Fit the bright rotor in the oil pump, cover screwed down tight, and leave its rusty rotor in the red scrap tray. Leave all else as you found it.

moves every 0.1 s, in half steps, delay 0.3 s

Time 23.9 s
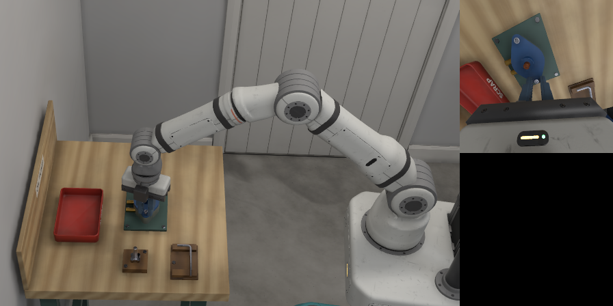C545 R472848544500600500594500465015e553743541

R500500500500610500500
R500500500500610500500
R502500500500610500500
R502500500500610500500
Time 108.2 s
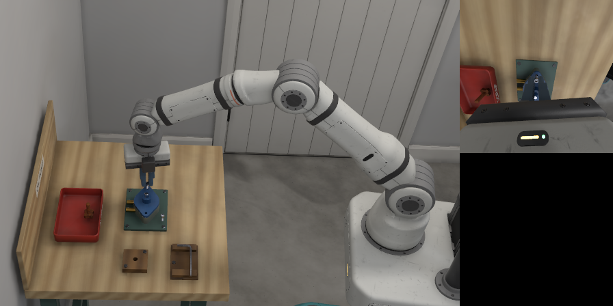C545 R471844565501600500598499521008e553744551

R502504502
R502508502
R500510500
R500510500
R500512500
R502512500
R500508500
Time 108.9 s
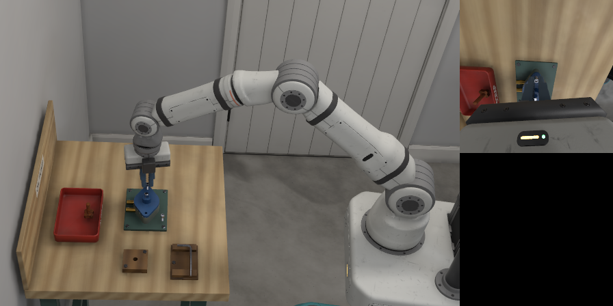C545 R471845565501600500598499521008e552744551

R500502500
hold
hold
R500500500500544500500
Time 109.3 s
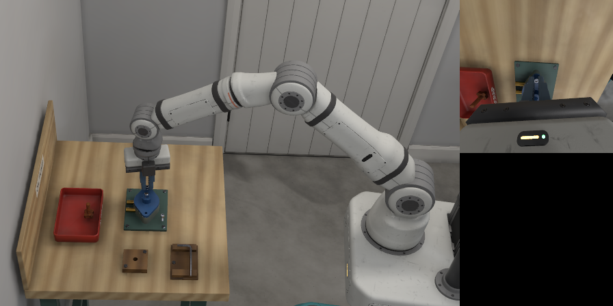C545 R471847565501600500598499521008e552745551

R500500500502590500500
R500500500502610500500
R500500500502610500500
R500500500500610502500
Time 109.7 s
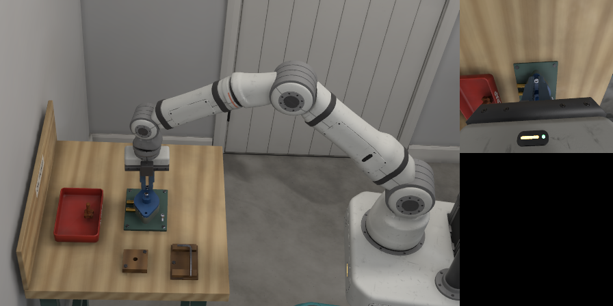C545 R471847565501600500600499499008e552745551

R502500500502612502500
R502500500502612500500
R502500500500612500500
R502500500500610500500
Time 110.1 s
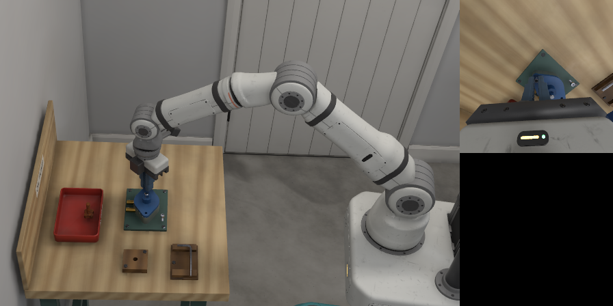C545 R471847565500600500568500427008e552745551

R502500500500610500500
R502500500500612500500
R502500498500612500500
R502500498500612500500
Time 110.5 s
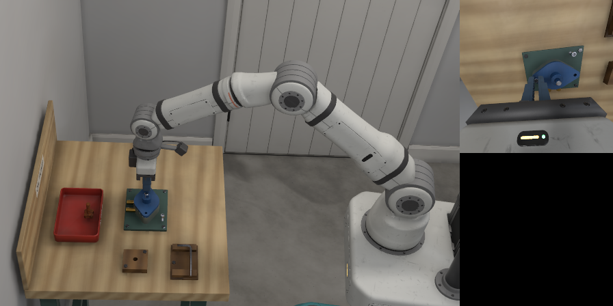C545 R471847565500600500493500400008e552745551

R502500498500612500500
R502500498500610500500
R502500498500610500500
R500500498502612500500
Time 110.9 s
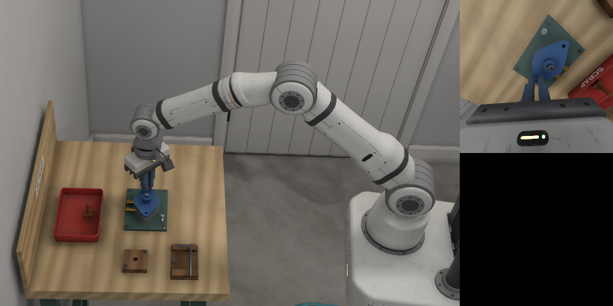C545 R471847565500600500416500445008e552745551

R500500498502612500500
R500500498500610500500
R500500498500610500500
R500500498500612500500
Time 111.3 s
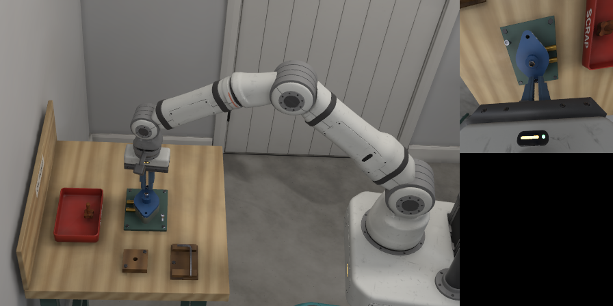C545 R471847565500600501401500514008e552745551

R500500498500608502500
R500500498502584502500
R500500498500558500500
R500500498500536500500
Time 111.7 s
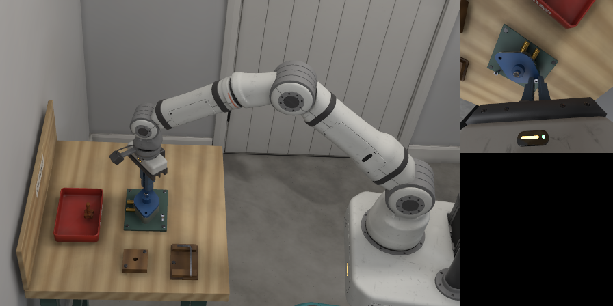C545 R471847565501600500442500582008e552745551

R500500498500522500510
R500500500500510500507
hold
hold
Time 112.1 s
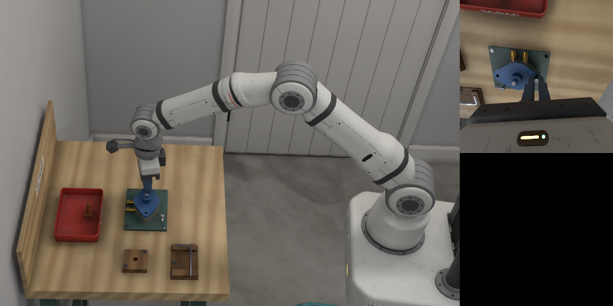C545 R471847565500600500478500598008e552745551

R500500500500492500500
R500500500500456500500
R500500500500416500500
R500500500498394500500
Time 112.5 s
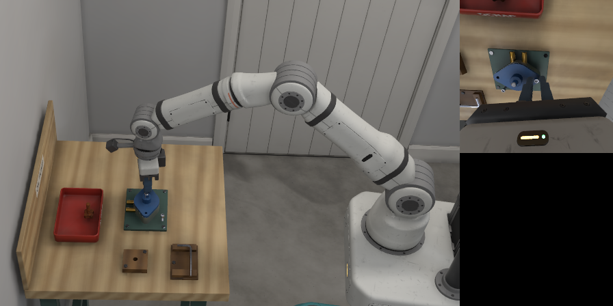C545 R471847565500600500480500598015e552745551

R500498500498390500500
R500498500500390500500
R500498500500390500500
R502500500498390498500
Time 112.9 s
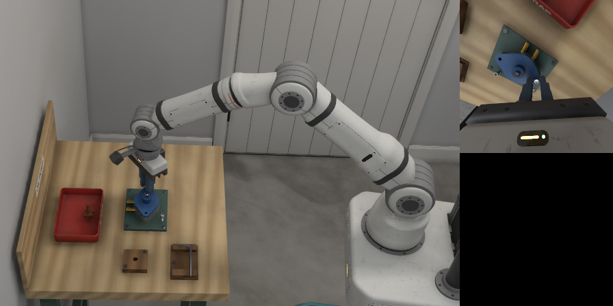C545 R471848565500600500427500569015e552745551

R502500500498392498500
R500500500500392500500
R500500500500390500500
R500500500498390500500
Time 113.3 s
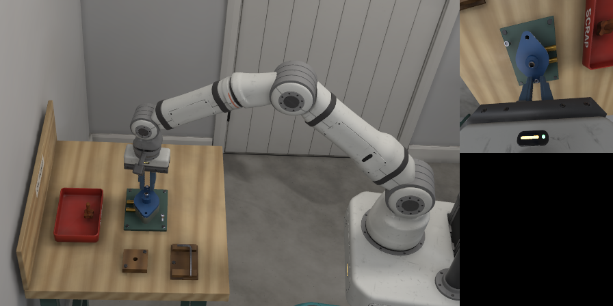C545 R471848565501600500400501495015e552745551

R500500500498390500500
R500498500500390500500
R500498500500392500500
R500500500500392500500
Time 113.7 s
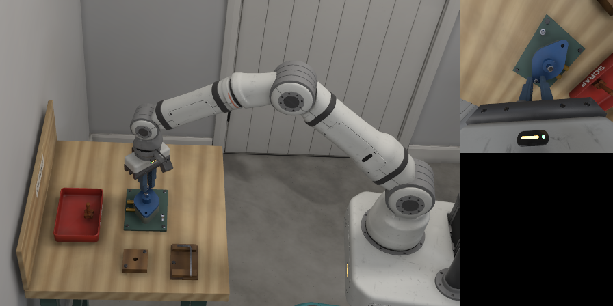C545 R471848565500600500442500418015e552745551

R500500500498390498500
R502500500500390498500
R500500500500390500500
R500500500498390500500
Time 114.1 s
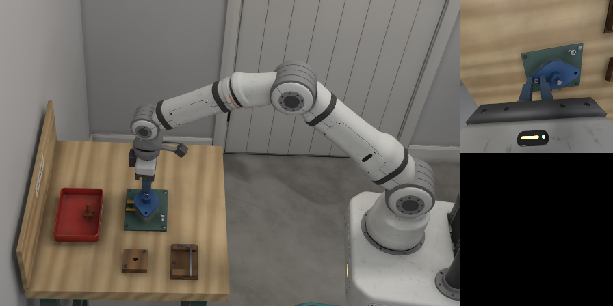C545 R471848565500600500508500400015e552745551

R500498500498390500500
R502500500500392500500
R502498500500392500500
R500498500500390500500
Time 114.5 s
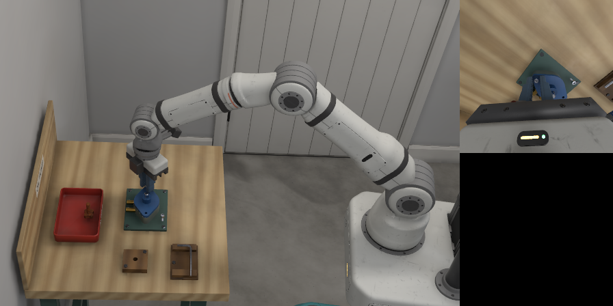C545 R471848565501600500578500438015e552745551

R500500500498390500500
R500500500498390500500
R500500500500398500500
R500500500500436500500
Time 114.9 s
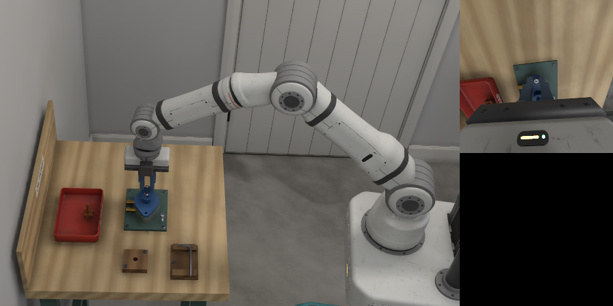C545 R471847565500600500599500513015e552745551

R500500498500476500500
hold
R500498500500500500485
hold
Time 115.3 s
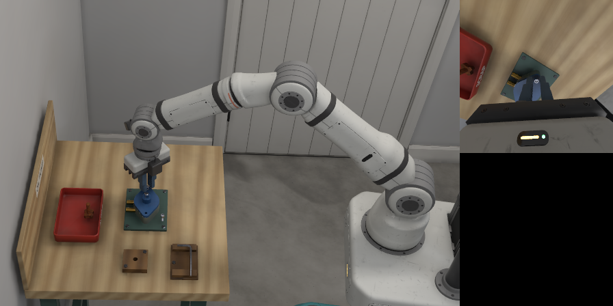C545 R471848565500600500575500566015e552745551

hold
R500500500
hold
hold
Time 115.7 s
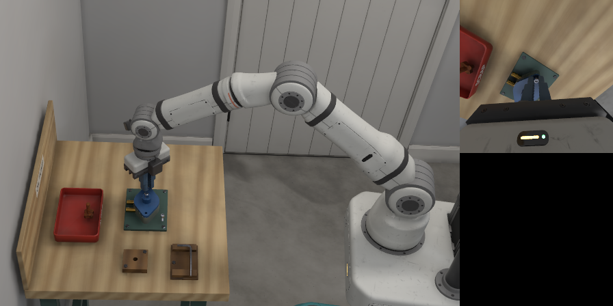C545 R471847565500600500575500566008e552745551

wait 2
R500500500500544500500
R500500500500586500500
R500500500500602500500
R500500500502604500500
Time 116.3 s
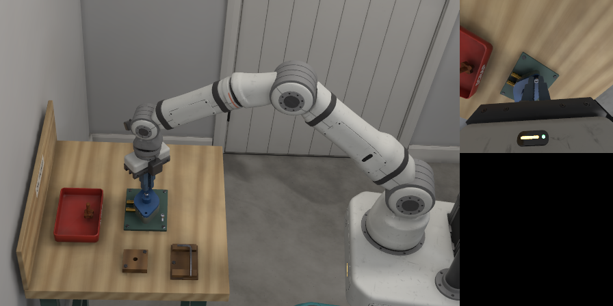C545 R471847565500600500577500564008e552745551

R500500500502606500500
R500500500502604500500
R500500500500604500500
R500500500500604500500
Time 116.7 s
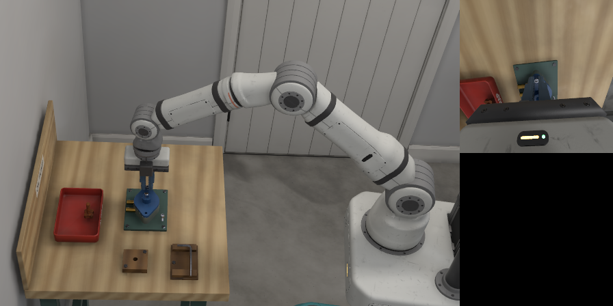C545 R471847565500600500600500493008e552745551

R502500500500604500500
R502500500502606500500
R502500500502606500500
R502500500500604500500
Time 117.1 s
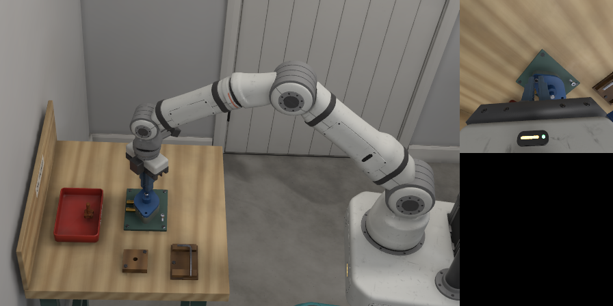C545 R471847565501600500567500426008e552745551

R502500500500604500500
R502500500500604500500
R502500500502604500500
R502500498502606500500
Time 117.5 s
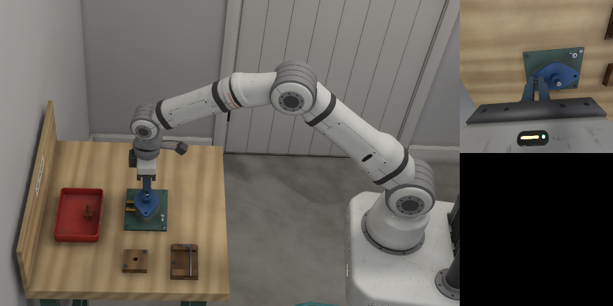C545 R471847565500600500497500400008e552745551

R502500498500606500500
R502500498500604500500
R502500498500604500500
R500500498500604500500
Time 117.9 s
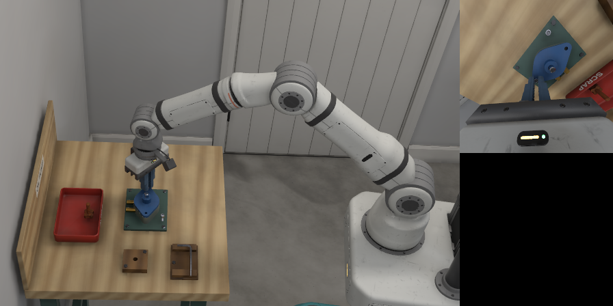C545 R471847565500600500421500438008e552745551

R500500498500604500500
R500500498502604500500
R500500498502606500500
R500500498500606500500
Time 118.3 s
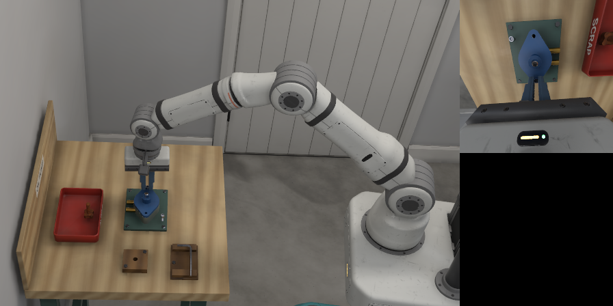C545 R471848565501600500400501500008e552745551

R500500498500604502500
R500500498502600502500
R500500498500580500500
R500500498500558500500
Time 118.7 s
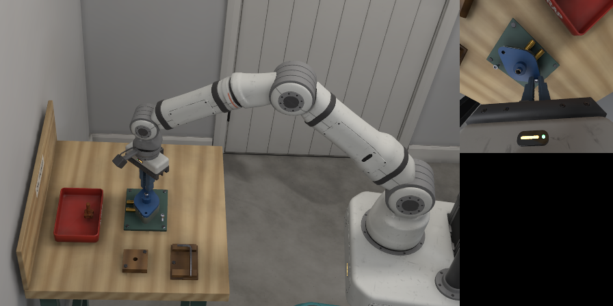C545 R471848565501600500429500570008e551745551

R500500498500536500500
R500500500500520500510
R500500500500510500507
hold
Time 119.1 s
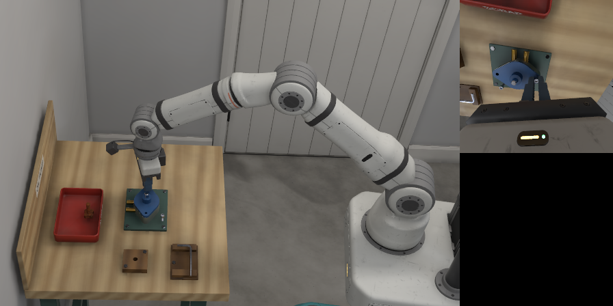C545 R471848565501600500477500597008e552745551

hold
R500500500500492500500
R500500500500454500500
R500500500500414500500
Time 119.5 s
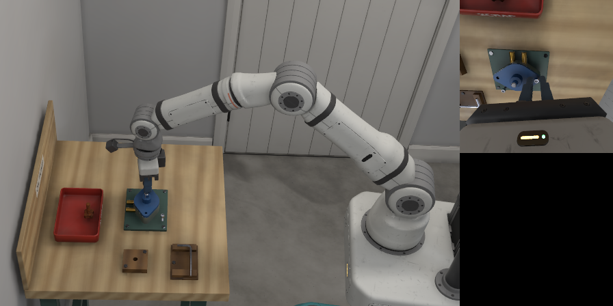C545 R471848565501600500481500598015e552745551

R500498500498394500500
R500498500498392500500
R500500500498392500500
R502500500500390500500
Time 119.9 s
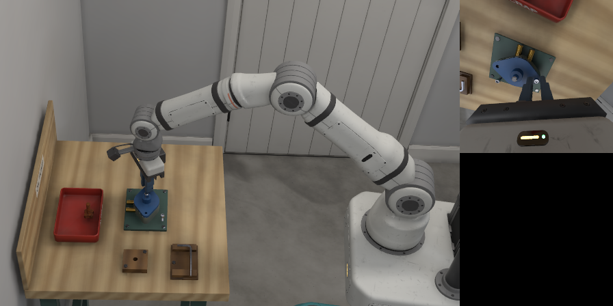C545 R471848565500600501443500582015e552745551

R502500500500390500500
R500498500500390500500
R500500500498390498500
R500500500498390498500
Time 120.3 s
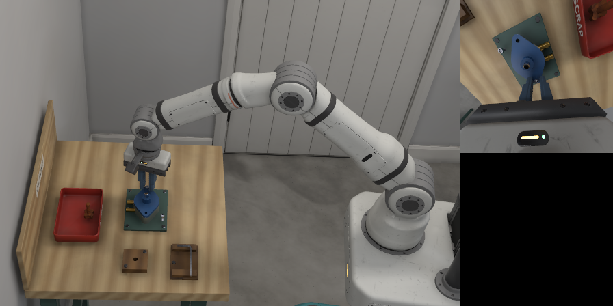C545 R471848565500600500401500515015e552745551

R500500500498392500500
R500498500500392500500
R500498500500390500500
R500500500500390500500
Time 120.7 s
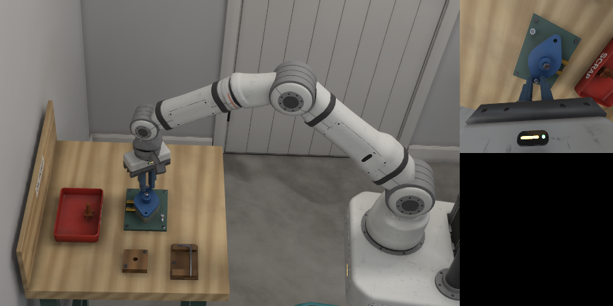C545 R471848565501600500421501439015e551746551

R500500500498390500500
R502500500498390500500
R502500500500392500500
R500500500500392500500
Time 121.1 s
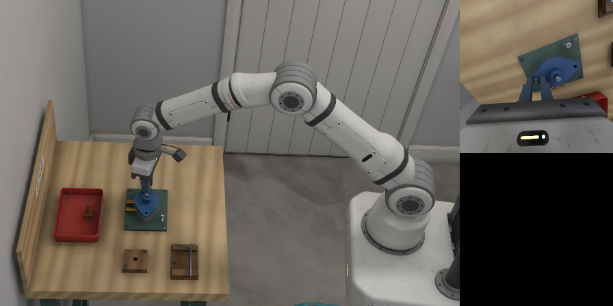C545 R471848565500600500489500401015e552745551

R500498498500390500500
R500500500500390500500
R500498500500390500500
R500500500500390498500
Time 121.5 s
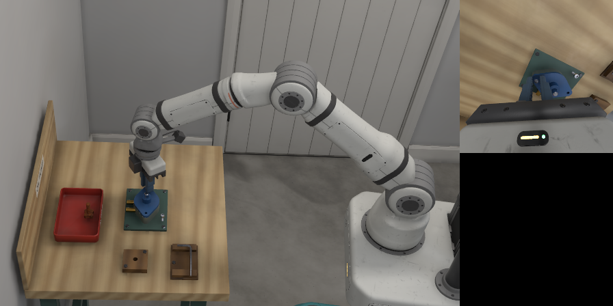C545 R471848565500600500564500423015e552745551

R500500500500390498500
R500500500498392500500
R502498500498392500500
R502498500500398500500
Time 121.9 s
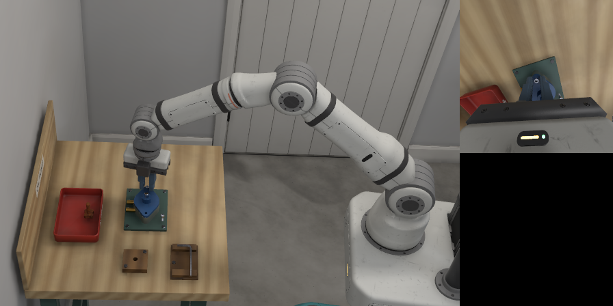C545 R471848565501600501600499493015e552745551

R500500500500434500500
hold
hold
R500498500500500500485
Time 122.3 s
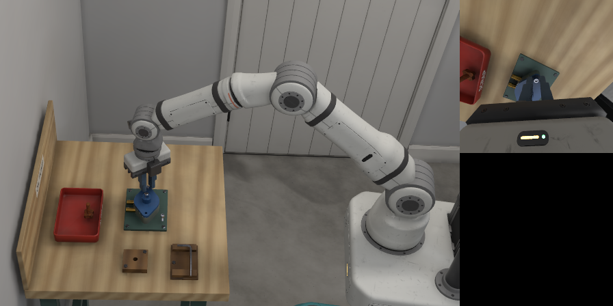C545 R471848565500600501578499563015e552745551

hold
hold
hold
hold
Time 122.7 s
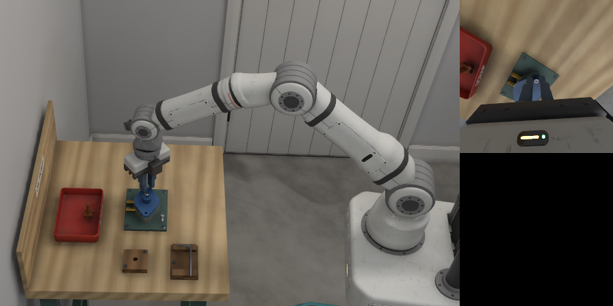C545 R471848565501600500575499566011e552745551

hold
R500500500500544500500
R500502500500586500500
R500500500500602500500
R500500500502604500500
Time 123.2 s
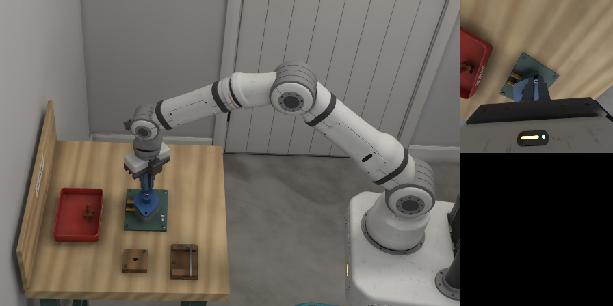C545 R471848565501600500577499564008e552745551

R500500500502606500500
R500502500502604500500
R500502500500604500500
R500502500502604500500
